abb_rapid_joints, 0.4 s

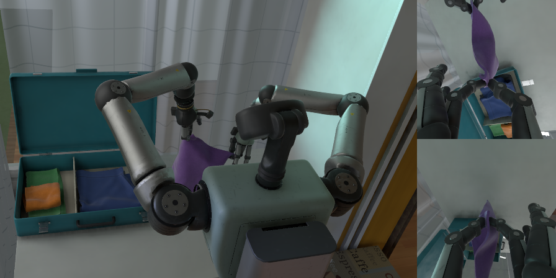R joints 110 37 -111 100 -62 15 -26, 575 -129 261, 9 25 -96, -99 -2 -10, 0, tips 0 -9 146, 23 81 144, 0 7 147, -23 77 145. L joints 118 24 -106 93 -69 22 135, 587 56 357, 13 -21 -97, -87 44 -21, 0, tips 0 11 143, 23 -77 145, 0 -7 144, -23 -78 145. Torso joints 785. Base. Camera -670 447 1320, 76 -28 -59, -26 -96 13
T_ROB_R: MoveAbsJ [109.7,36.6,-111.4,99.9,-61.9,15.2,-26.1], vmax, fine, tool0;
T_ROB_R: g_MoveTo 0.0;
T_ROB_R: Set_thumb [0.0,-9.3,145.7];
T_ROB_R: Set_index [23.0,81.1,144.1];
T_ROB_R: Set_middle [0.0,7.2,146.8];
T_ROB_R: Set_ring [-23.0,77.5,145.0];
T_ROB_L: MoveAbsJ [117.6,24.1,-106.3,92.8,-69.4,21.9,134.9], vmax, fine, tool0;
T_ROB_L: g_MoveTo 0.1;
T_ROB_L: Set_thumb [0.0,10.8,143.0];
T_ROB_L: Set_index [23.0,-77.4,145.4];
T_ROB_L: Set_middle [0.0,-7.0,143.9];
T_ROB_L: Set_ring [-23.0,-77.8,144.8];
Set_torso [785.3];
Set_base [0.0,0.0,0.0];

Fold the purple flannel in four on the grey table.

T_ROB_R: MoveAbsJ [114.4,33.9,-113.5,98.3,-67.6,14.4,-26.2], vmax, fine, tool0;
T_ROB_R: Set_thumb [0.0,19.9,127.2];
T_ROB_R: Set_index [23.0,80.8,144.3];
T_ROB_R: Set_middle [0.0,-33.9,116.7];
T_ROB_R: Set_ring [-23.0,77.6,145.0];
T_ROB_L: MoveAbsJ [113.9,23.7,-105.5,92.3,-67.8,18.4,142.1], vmax, fine, tool0;
T_ROB_L: g_MoveTo 0.0;
T_ROB_L: Set_thumb [0.0,-12.2,130.0];
T_ROB_L: Set_index [23.0,-77.2,145.6];
T_ROB_L: Set_middle [0.0,25.1,122.3];
T_ROB_L: Set_ring [-23.0,-77.7,144.7];
Set_base [-0.2,0.0,0.0];
